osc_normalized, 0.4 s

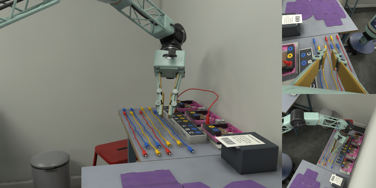R 829 318 101, -24 -60 -76, -93 36 1, 20. Base. Camera 550 -660 385, 19 96 -21, 98 -19 0

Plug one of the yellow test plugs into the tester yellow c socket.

[-0.035, -0.275, -0.186, -0.365, 0.064, 0.439, 0.77, 0.000, 0.000, 0.000]
